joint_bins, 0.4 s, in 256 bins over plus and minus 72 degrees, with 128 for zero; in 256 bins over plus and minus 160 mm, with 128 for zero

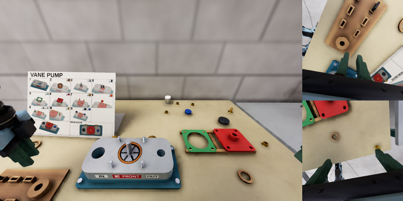R joints 155 79 -90 122 -68 113 -130, 370 -390 184, 0 -1 -100, -5 -100 1, 110. L joints 137 72 -85 123 103 -102 -17, 415 340 117, 0 0 -100, 94 35 0, 20. Torso joints 303. Base. Camera 236 0 407, 86 0 -51, 0 -100 0

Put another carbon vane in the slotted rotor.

128 128 128 128 128 128 128 255 120 148 130 120 119 128 75 46 128 128 128 128
